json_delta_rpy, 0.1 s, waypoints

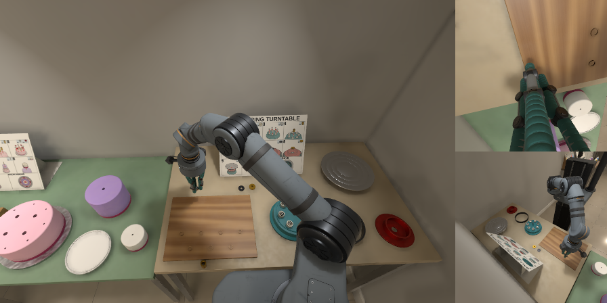R 529 284 112, 1 1 -100, -87 -50 -1, 18. Base. Camera 20 168 878, 68 -2 -73, -3 -100 0

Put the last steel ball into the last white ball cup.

{"arm": {"position": {"x": -20.2, "y": -73.2, "z": 8.8}, "rotation": {"roll": 0.1, "pitch": 0.3, "yaw": 0.2}, "grip": 0.09}, "base": {"forward": 0.0, "left": 0.2, "turn_left": 0.0}}
